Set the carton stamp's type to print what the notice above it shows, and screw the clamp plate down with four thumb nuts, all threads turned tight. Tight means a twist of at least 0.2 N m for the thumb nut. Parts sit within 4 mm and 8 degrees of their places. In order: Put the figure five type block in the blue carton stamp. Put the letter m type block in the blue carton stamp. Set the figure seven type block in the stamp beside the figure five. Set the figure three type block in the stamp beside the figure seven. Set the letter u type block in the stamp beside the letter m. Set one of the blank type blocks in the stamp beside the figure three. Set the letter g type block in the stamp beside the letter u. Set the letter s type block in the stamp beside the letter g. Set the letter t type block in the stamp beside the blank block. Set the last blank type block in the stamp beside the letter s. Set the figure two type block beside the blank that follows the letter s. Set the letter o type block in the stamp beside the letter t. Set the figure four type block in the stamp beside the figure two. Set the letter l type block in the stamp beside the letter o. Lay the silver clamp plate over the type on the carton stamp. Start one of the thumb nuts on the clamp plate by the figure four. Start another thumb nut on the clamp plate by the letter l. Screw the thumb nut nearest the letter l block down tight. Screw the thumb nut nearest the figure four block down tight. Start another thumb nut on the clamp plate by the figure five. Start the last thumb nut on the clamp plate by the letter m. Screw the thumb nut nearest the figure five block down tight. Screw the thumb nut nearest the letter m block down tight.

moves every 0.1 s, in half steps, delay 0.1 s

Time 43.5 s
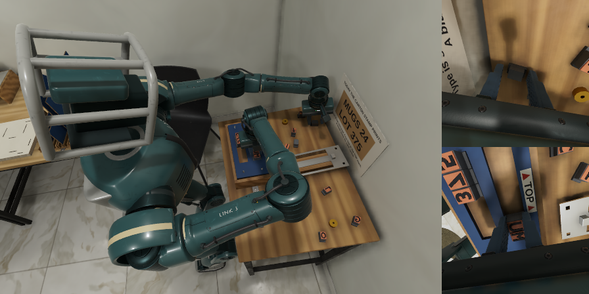C557 R509697369500600501599500512027e521621298 L575709408514599504402514511039e493649416

L500504500
hold
hold
hold
hold
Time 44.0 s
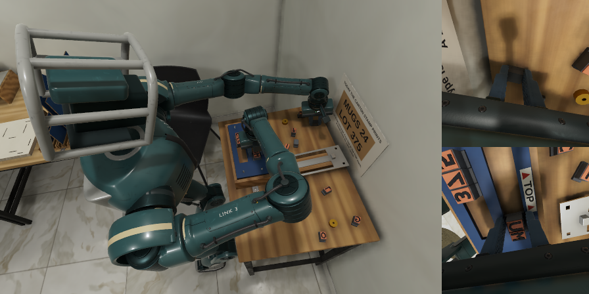C557 R509697369500600501599500512034e521621298 L575710408514599504402514511023e493649415

R500498500 L500500500
R500478500 L500478500
R501460498 L497450500
R510464490498496499500 L487414495500498500500e490462538
R524478478498490499503 L468396485499496502500
R548490461500484500500 L440410473499494504500
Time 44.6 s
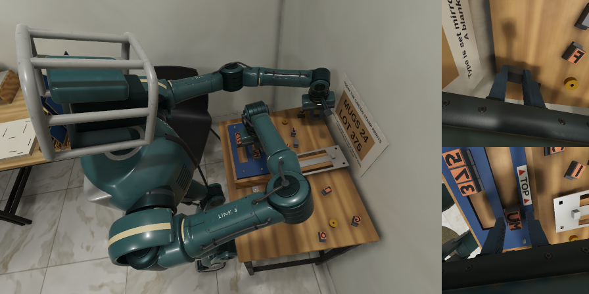C557 R510691368501600500599499514036e521618296 L573697408515599504402514510023e492645420

R565496446500478500500 L414436464498492506500
R579500435498472499500 L398462456498492506500
R587502428498468499500e506500434 L384486450499490507500
R593502423498466499500 L377498447498490509500
R594500421498466499500 L374502447498490509500e466512537
